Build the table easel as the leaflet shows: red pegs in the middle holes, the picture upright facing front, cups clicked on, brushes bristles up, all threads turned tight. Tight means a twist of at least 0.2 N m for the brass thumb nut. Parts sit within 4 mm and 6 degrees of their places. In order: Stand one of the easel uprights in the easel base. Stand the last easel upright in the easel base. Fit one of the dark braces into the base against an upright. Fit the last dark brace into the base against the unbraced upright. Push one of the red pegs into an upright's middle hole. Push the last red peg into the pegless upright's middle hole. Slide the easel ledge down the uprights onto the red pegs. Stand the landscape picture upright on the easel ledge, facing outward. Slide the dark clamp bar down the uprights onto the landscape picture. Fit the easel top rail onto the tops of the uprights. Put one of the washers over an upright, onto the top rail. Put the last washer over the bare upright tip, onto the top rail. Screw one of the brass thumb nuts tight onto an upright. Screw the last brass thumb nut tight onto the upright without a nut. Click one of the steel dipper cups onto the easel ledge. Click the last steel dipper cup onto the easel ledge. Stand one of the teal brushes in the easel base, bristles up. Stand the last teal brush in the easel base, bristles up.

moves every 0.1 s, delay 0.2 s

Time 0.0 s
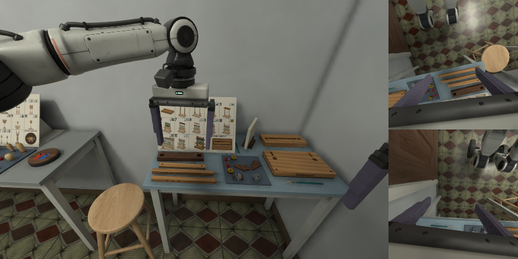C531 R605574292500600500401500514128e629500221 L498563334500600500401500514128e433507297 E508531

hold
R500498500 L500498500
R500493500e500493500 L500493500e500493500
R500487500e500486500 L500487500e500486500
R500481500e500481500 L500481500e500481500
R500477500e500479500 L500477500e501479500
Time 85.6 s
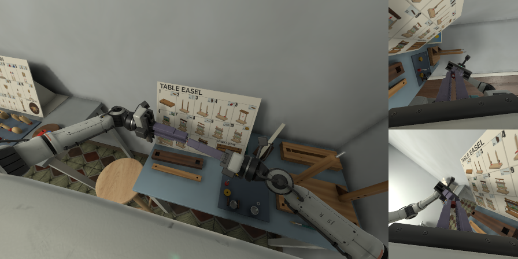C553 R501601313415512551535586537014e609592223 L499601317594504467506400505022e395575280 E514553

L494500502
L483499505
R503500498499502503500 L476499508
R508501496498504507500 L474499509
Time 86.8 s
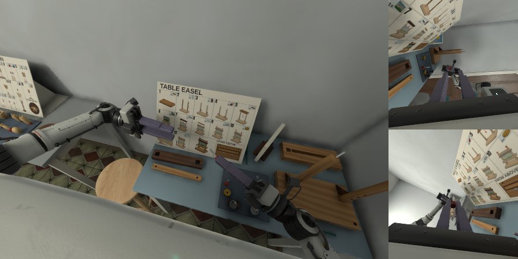C553 R527608300428493569513596524014e596597185 L488600321594504467506400505030e393572280 E514553

R545515478498510508500
R545515478497511507500
R545516478497511507500
R546516479497512506500
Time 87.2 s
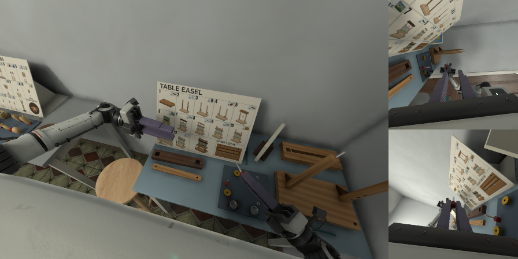C553 R547615290440488579505598519014e588593169 L488600321594504467506400505030e393572280 E514553

R547516480497514506500
R547516481497515505500
R546516483496516504500
R544516486495517504500
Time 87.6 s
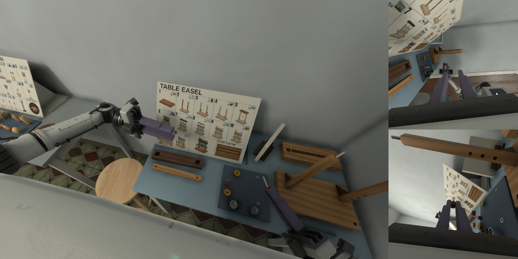C553 R568622280458487590499599514014e582588160 L488600321594504467506400505030e393572280 E514553

R540514491495517502500
R534512496494517500500
R526509501494516500500
R518505505495514499500
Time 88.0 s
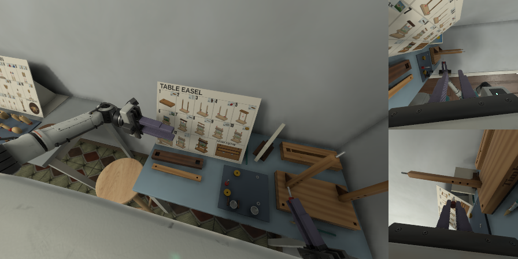C553 R587628274482493598498600507014e574586155 L488600321594504467506400505030e393572280 E514553

R510503505496510499500
R504502503498505499500
hold
hold
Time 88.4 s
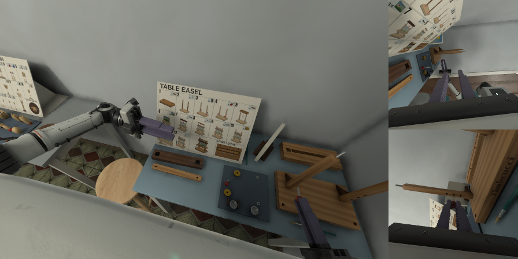C553 R594630276500500600500600500014e566586154 L488600321594504467506400505030e393572280 E514553

hold
R501499504499500501500
R502498508497500501500
R502499509
R501500509
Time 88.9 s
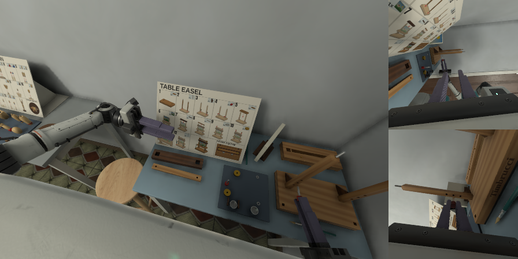C553 R594630277501501600500600499014e565587154 L488600321594504467506400505030e393572280 E514553

R502500508
R502500507
R501500505
hold
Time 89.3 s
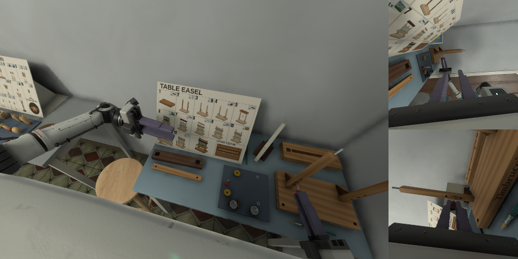C553 R595630280501503600500600497014e567588156 L488600321594504467506400505030e393572280 E514553

hold
hold
R502500504500500500507
R503500509
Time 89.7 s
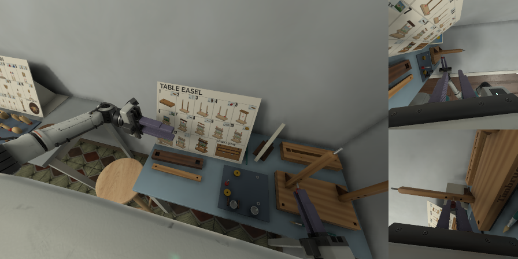C553 R595630282501503600500600497014e568588156 L488600321594504467506400505030e393572280 E514553

R503500511
R503500511
R503500511
R502500510500500500507
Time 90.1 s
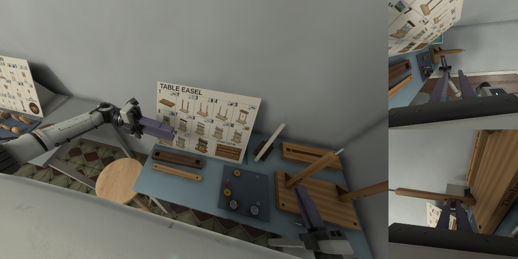C553 R596630285501503600500600497015e569590158 L488600321594504467506400505030e393572280 E514553

R501500506
hold
hold
R501500503500501500511
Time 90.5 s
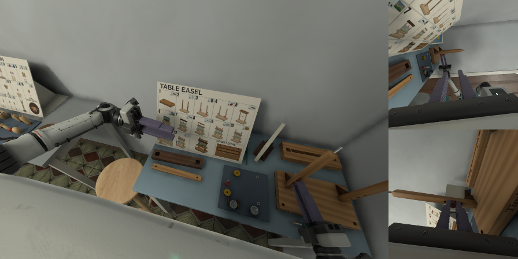C553 R597630288500503600499600497015e571592161 L488600321594504467506400505030e393572280 E514553

hold
hold
hold
R500500494 L501498499504504500500
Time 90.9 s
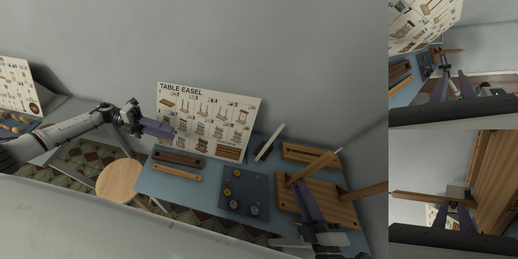C553 R597630289501503600499600497026e571592161 L488600321594504467506400505030e393572280 E514553

R500499488 L501497498509507500500
R500499485 L504497496512509500500
R500500486 L506498494514510499500
R500500492 L509500493514511499500
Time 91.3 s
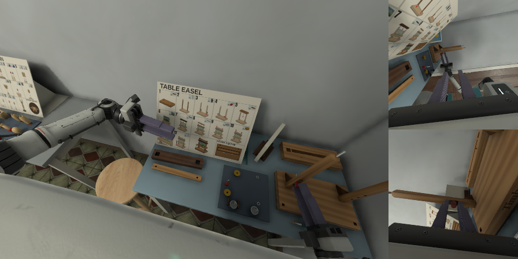C553 R597630285501503600499600497026e570591159 L488599320592508461506400495030e394572282 E514553

L511502492514511500500
L513504491514511500500
R500500500 L514505490514510500497
L516506490514510500500
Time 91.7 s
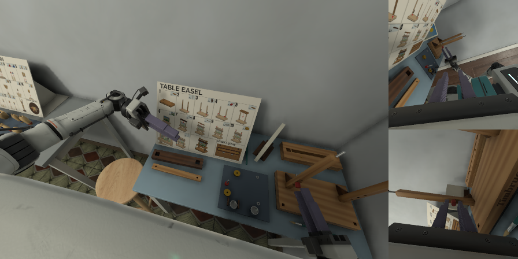C553 R597630282501503600499600497026e569589157 L492600317584517448502404473030e399572287 E514553

L517508490515511499496
L518509490515511499500
L519509489514510500500
L520511488514510500500
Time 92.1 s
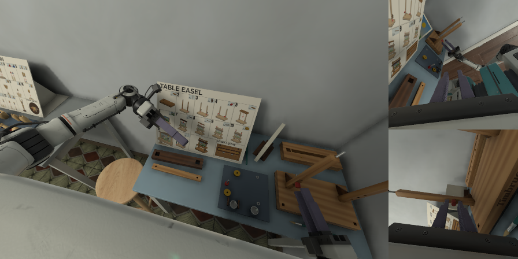C553 R597630282501503600499600497026e569589157 L500603312575528440495412452026e405573291 E514553

L522512489514511500497
L523512489514511500500
L522512489514510499500
L522513489514510499500
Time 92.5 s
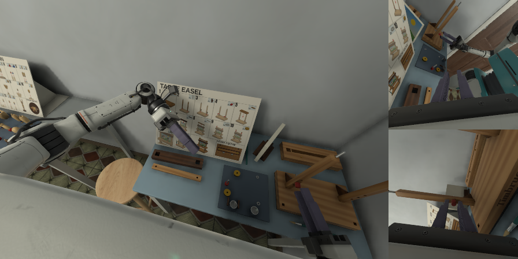C553 R597630282501503600499600497026e569589157 L509608307565541436485425436023e412574296 E514553

L522513489515510500500
L522514489515510500500
L521514490514510500500
L521514491514510500500
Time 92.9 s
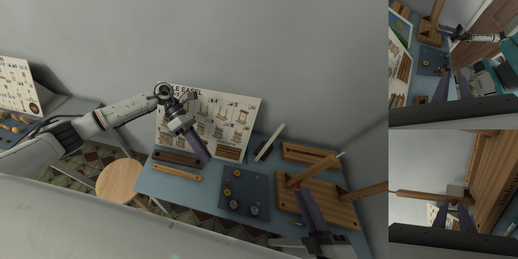C553 R597630282501503600499600497026e569589157 L519614302555555437473441424023e421574299 E514553

L520514491514511499500
L519513492514511499500
L517514493514510500500
L516514493515510500500
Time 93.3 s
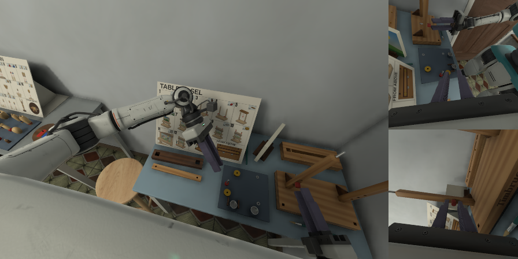C553 R597630282501503600499600497026e569589157 L528620298545568442459458419023e430575302 E514553

L515514494515510499500
L513514495514510499500
L512515496514510500500
L510515498514510500500
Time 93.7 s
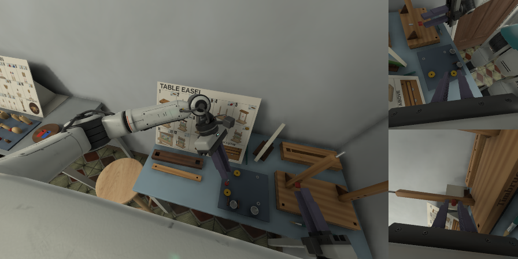C553 R597630282501503600499600497026e569589157 L534626295538578451447475419023e438574304 E514553

L507515499514511499500
L504513499513510499500
L502511501511507500500
L501506501506504500500
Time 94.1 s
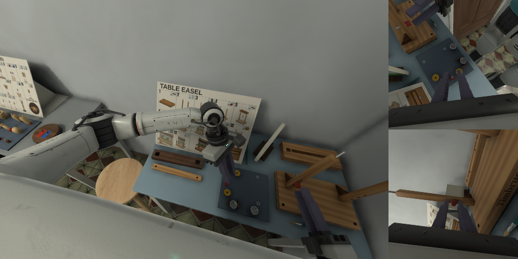C553 R597630282501503600499600497026e569589157 L539633294531588464433494426023e444574304 E514553

L500502500
hold
hold
L500512500
L500523500
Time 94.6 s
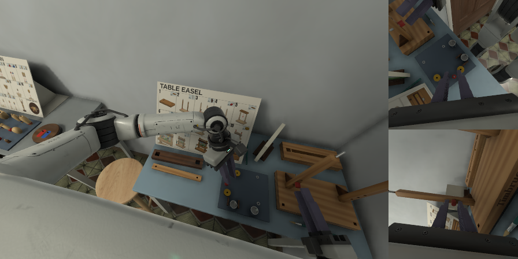C553 R597630282501503600499600497026e569589157 L539635294529591470429500430023e445573305 E514553

L500525500
L500521500
L500513500
hold
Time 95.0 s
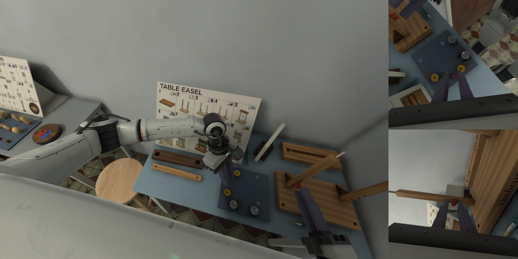C553 R597630282501503600499600497026e569589157 L539643294529591470429499430023e446576303 E514553

hold
L500499500500500499477
hold
L500500500500500500500
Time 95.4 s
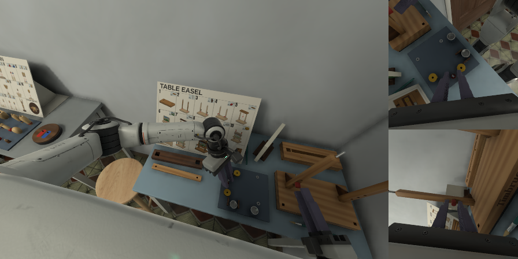C553 R597630282501503600499600497026e569589157 L539647294529591470429500430023e446577302 E514553

hold
hold
hold
hold
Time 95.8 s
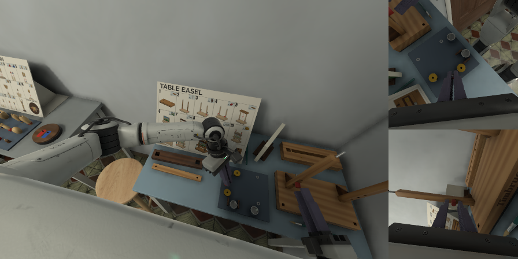C553 R597630282501503600499600497026e569589157 L539646294530590470429500430005e445577302 E514553

hold
R500483500 L500488501
R499465500 L500476501499499500500
R496455501 L500476500495494500500
R493452502501499500500 L500481499490489500500
R488456504503496497500 L499482499488487499500
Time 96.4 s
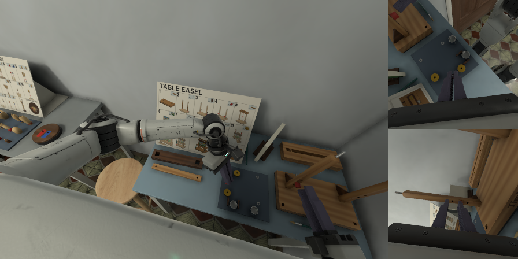C553 R597622282501503600499600497026e570586154 L539641294530590470429500429005e445576303 E514553

R483462506506494492500 L498482500487487499500
R480473507508492489500 L497483502487487499500
R479482507509490489500 L497484503487487499500
R477489507509490488500 L496484504487486499500
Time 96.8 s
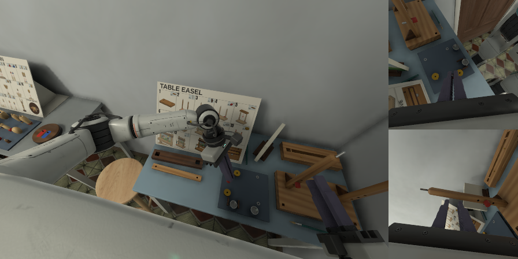C553 R592603284496499600505600501026e574579149 L539633294537584461444487418005e441575303 E514553

R475493507509490488500 L495484505488486500500
R474496508509490488500 L495484505488487500500
R472499509509489488500 L494485505487487499500
R471502509508489488500 L494485505487487499500
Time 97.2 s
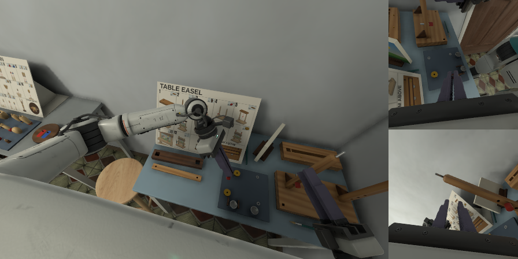C553 R581597288480488597522596516026e576583152 L537625296547576455462471412005e434576302 E514553

R470503508508490488503 L494485506488487499500
R470504508509490488500 L493485507488487499500
R471505509508490488500 L493485507487487499500
R471505509508490488500 L494486507487487499500
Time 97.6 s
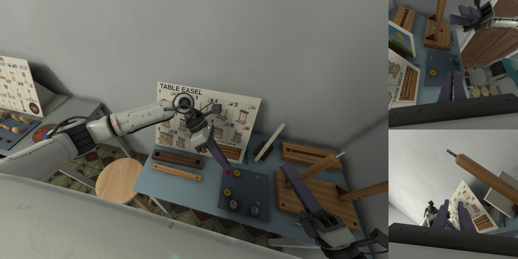C553 R568597292462481591536587533026e579589160 L534619298557566452479454413005e427577300 E514553

R470506508508490488500 L494487507488486499500
R471506508508490487500 L493486508488486499500
R473506508508490487500 L493487507487487499500
R475506507508489488500 L494488507487487500500
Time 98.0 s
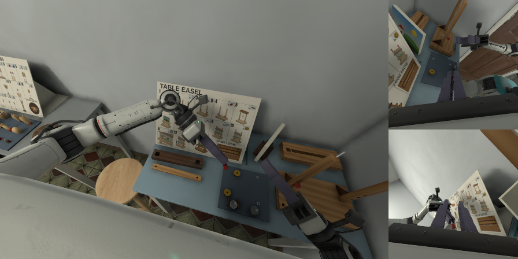C553 R555600296445478581544574550029e582595169 L531612302568556453497438421005e420577297 E514553

R477505506508489488500 L494488507488487499500
R480504505508490487500 L494489508488487499500
R482503505508490488500 L495490507487487499500
R486502504508491489500 L496491506488487499500
